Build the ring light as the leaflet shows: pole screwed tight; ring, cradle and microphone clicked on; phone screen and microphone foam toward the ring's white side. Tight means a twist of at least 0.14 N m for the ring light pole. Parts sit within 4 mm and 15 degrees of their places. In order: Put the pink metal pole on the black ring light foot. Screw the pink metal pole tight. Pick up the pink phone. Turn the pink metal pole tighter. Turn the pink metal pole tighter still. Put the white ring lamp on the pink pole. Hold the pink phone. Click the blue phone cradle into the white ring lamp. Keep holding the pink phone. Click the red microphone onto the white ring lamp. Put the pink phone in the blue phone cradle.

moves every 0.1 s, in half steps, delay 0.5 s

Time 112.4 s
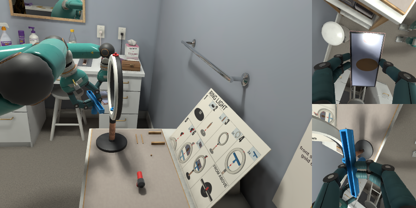C527 R452599438538590520420543458007t500466651i512490629m488489629e446542352 L450629516500600500418500443064t500544646i512463646m488463646e376581514

R518500504501504496500
R506500500
hold
hold
hold
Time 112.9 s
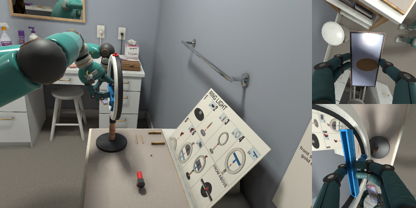C527 R465598448548587513417550475007t500466651i512490629m488489629e446541366 L450629516500600500418500443064t500544646i512463646m488463646e376581514

R500502497500500503500
R499506496500498506500
R497508494499496507500
R497508494500498506500
R500508497
R500510500
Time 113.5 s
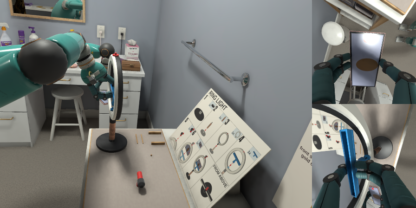C527 R465598448548587513417550476007t500466651i512490629m488489629e446541366 L450629516500600500418500443064t500544646i512463646m488463646e376581514

R500510500
R499512499
R500510500
R501512499499500501500
R500516497
